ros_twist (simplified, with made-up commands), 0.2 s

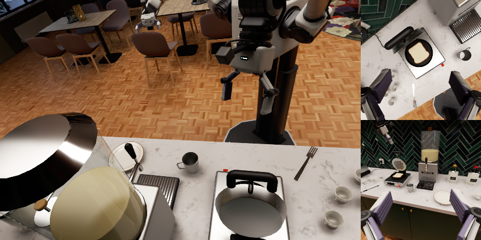R 545 -282 422, 49 87 -7, 87 -49 2, 96. L 651 482 451, 35 17 -92, 15 -98 -12, 96. Camera 925 756 789, -28 -68 -68, -83 53 -19

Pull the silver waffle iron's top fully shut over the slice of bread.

right_twist: {linear: {x: 0.000, y: 0.000, z: 0.000}, angular: {x: 0.00, y: 0.00, z: 0.00}}
right_gripper: {position: 0.096}
left_twist: {linear: {x: 0.080, y: 0.150, z: -0.074}, angular: {x: 0.94, y: 0.35, z: -1.50}}
left_gripper: {position: 0.096}
